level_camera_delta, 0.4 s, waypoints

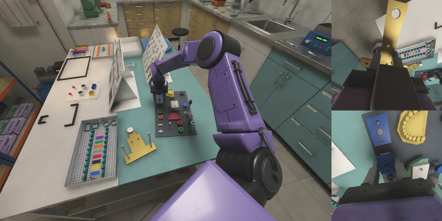R -37 554 573, -1 100 0, 100 1 5, 44. L -546 285 78, 0 100 0, 33 0 94, 34. Base. Head -40 49. Camera 600, 0 75 66, 100 0 0

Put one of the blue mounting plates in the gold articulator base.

R465449422500541499494 L500499499500500500492 B500500500 E500500
